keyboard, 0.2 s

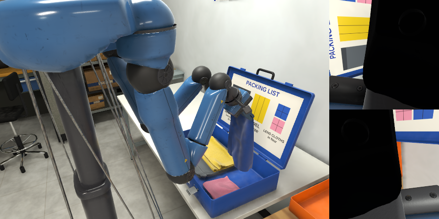R 306 437 804, 60 75 28, 68 -66 32, 2. L 259 436 908, 61 74 28, -68 67 -31, 2. Base. Camera 850, -3 43 90, 100 7 0

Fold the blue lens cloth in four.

R> f7 L> f7
